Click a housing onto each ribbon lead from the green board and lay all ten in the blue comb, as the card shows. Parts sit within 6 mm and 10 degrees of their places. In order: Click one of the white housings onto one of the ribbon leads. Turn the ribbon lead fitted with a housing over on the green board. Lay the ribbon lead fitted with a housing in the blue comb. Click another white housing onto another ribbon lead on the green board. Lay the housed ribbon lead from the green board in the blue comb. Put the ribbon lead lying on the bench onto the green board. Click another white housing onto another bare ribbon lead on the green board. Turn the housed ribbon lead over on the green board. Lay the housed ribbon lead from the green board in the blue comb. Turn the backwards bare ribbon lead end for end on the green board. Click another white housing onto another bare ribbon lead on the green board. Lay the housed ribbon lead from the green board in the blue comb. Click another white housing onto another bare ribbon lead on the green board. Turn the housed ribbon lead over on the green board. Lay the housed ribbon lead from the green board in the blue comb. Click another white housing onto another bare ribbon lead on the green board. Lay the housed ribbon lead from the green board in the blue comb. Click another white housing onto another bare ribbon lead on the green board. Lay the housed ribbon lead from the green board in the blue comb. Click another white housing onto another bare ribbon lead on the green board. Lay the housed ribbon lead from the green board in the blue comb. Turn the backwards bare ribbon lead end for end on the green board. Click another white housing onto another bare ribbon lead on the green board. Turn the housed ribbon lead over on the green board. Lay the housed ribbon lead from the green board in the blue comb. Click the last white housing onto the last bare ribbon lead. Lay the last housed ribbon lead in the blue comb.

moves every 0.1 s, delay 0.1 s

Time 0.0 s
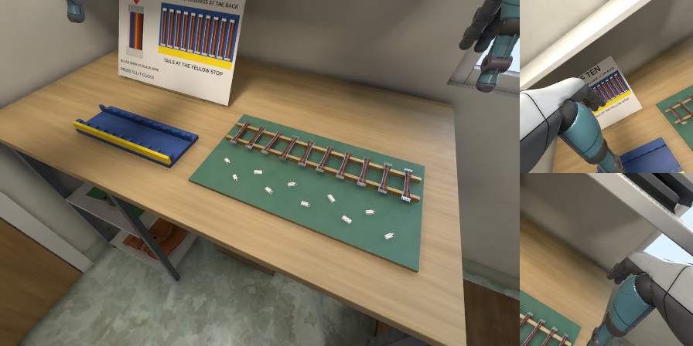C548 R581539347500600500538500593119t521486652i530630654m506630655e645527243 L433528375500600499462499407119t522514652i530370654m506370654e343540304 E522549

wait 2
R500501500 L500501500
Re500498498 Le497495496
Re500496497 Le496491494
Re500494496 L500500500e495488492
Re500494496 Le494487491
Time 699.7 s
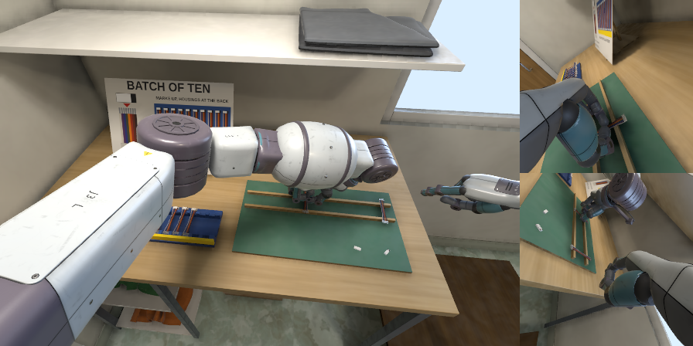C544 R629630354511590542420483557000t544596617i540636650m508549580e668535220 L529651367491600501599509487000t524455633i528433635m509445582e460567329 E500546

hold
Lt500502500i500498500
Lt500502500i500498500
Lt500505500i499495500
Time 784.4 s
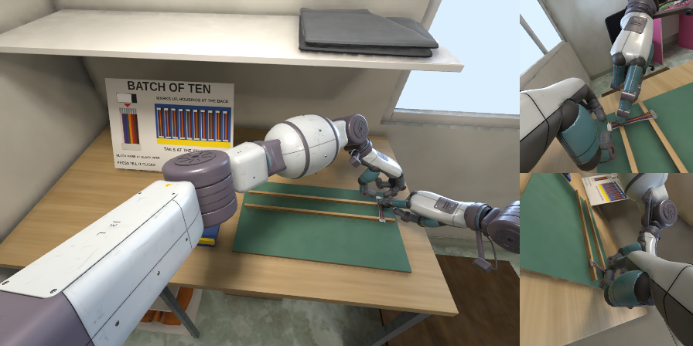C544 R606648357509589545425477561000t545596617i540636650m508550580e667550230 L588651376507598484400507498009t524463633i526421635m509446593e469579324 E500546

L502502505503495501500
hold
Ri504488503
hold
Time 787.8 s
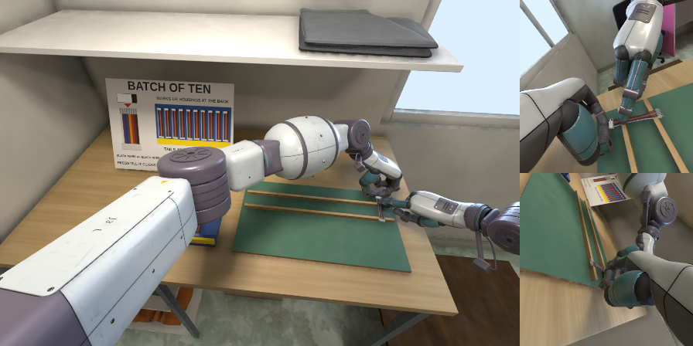C544 R606648357508589546425475561000t545596617i541636650m508550580e666550231 L588653377507599487400506494000t524452633i528435636m509446585e468579325 E500546

hold
Ri503486504
Ri503485504
hold
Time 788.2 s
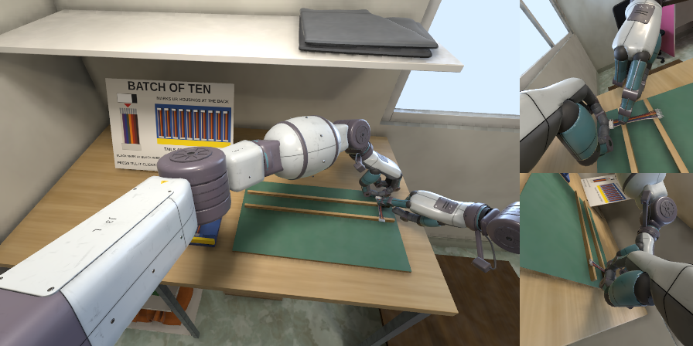C544 R606648358507589546425475561000t545596617i542635649m508550580e666550231 L588653377507599487400506494000t524452633i528435636m509446585e468579325 E500546

Ri502485504
R503516502i502487504
R503516503
R504516503i502487505
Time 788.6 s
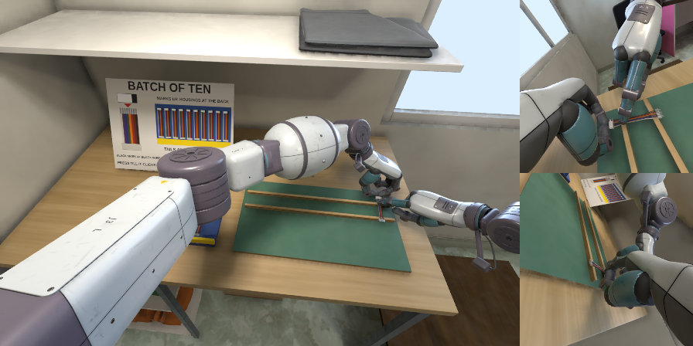C544 R606648358507589546424475560000t545596617i541635649m508550580e666551231 L588653377507599487400506494000t524452633i528435636m509446585e468579325 E500546

R504516504
Ri501487505 Lt501498499
Ri501487504
R504516503
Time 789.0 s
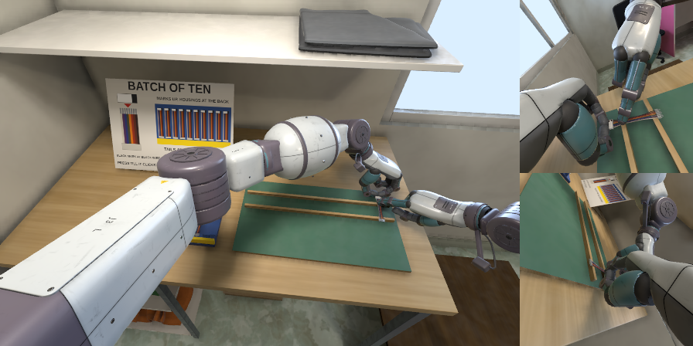C544 R606648358507589546424475560000t545596617i541635650m508550580e666551231 L588653377507599487400506494000t524452633i528435636m509446585e468579325 E500546

Lt501496498i501504498
Ri502489503 Lt501497498i501503498m500500498
L501503502
Ri501489503 L501504500m500499498
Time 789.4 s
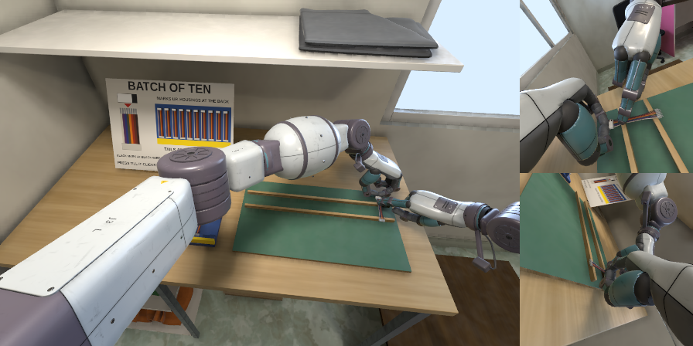C544 R606648358507589546424475560000t545596617i541635650m508550580e666550231 L588653377507599487400506494000t524451633i528436635m509446584e468579325 E500546

Ri501489504 L501504498t500498499m500499498
Ri501489504 L501504497
L501503497t501497499i500503498
Ri501489503 L501503497499501500500i500504498m500500498
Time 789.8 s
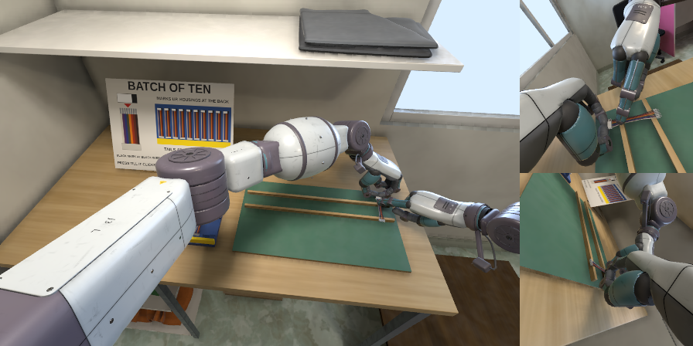C544 R606648358507589546424475560000t545596617i540635650m508550580e666550231 L588654376507599487400506494000t523451632i528435635m509445582e467580325 E500546

Ri501490503 Lt502496499i501505498
Lt502495498i501505497m500500498
R504515504 L502503498i501506497m500500498
Lt502495497
L502503497
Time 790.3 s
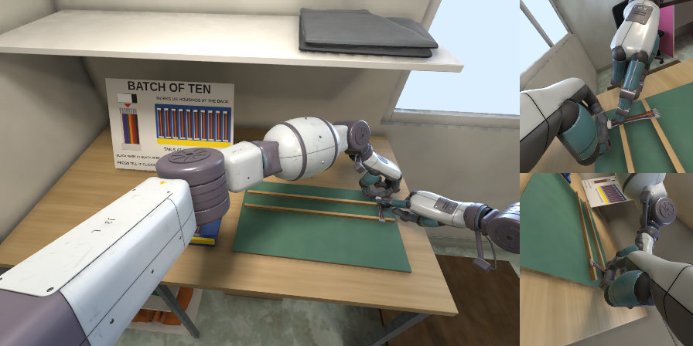C544 R605648358507589546424475560000t545596617i540635650m508550580e666550231 L588654376506599486400506494000t523450632i528435635m509445579e467580325 E500546

R504515505i502491504 L502503496
hold
L502503496
Ri502491503
Ri502492503 Lt503495498
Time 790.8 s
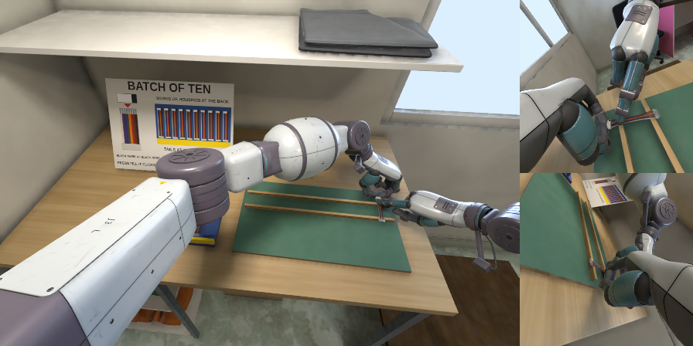C544 R606648358507588547423475559000t545596617i540636650m508550580e666550231 L588654375506599486400506494000t522450632i528435635m509445579e467580325 E500546

Ri502492502
R503516502 L502503499t503497499i501504497m500500501
R502516498 L502502501t502503500i500497499m500501506
R502515497i502492503 L502500504t502510501i499488500m500499509
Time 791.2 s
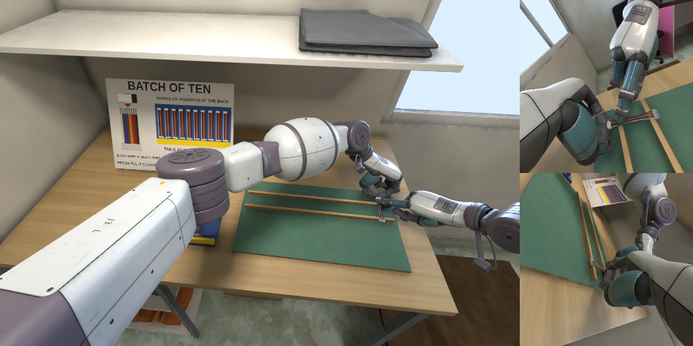C544 R605649357507589546424475560000t545596617i539636649m508550580e666550231 L588654375506599486400506494000t523450632i528435635m509445579e467580324 E500546

L502497506t501512502i498486501m500501512
Ri505490504 L501496507499502500500t501511502
L501499505495505501500
R502513501i506488504 L501502502492508501500t500502500
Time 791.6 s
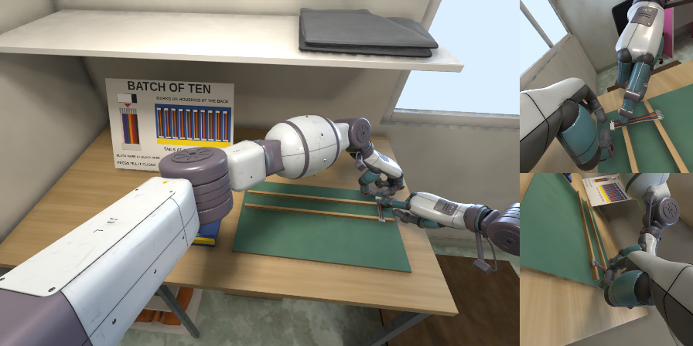C544 R606649357508589545424476561000t545596617i537639649m508550580e667550230 L588652377506599485400506497008t524462634i526421636m509446592e471579324 E500546

L502503500491509501500
Ri507488504 L502503502492509502500
Ri507487504 L502503500492509502500t500499500
L502503497493507502500e553479482
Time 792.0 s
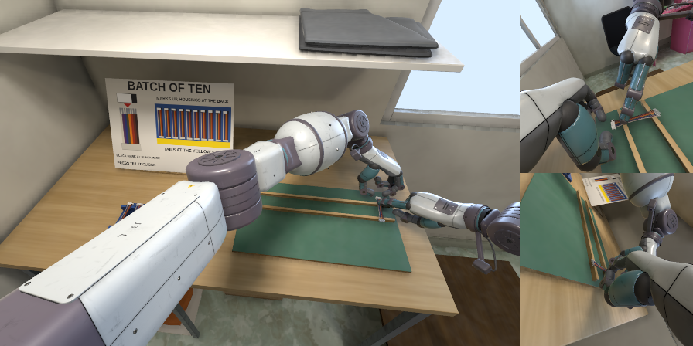C544 R606649357508589545424476561000t545596617i538638649m508550580e667550230 L588652376502596473400505508010t524463633i526421636m509446593e491575318 E500546

L501502496e521486495
Ri506486504 L498500497e486496508
L496501495500500500500e472503512
Ri506485504 L497502495
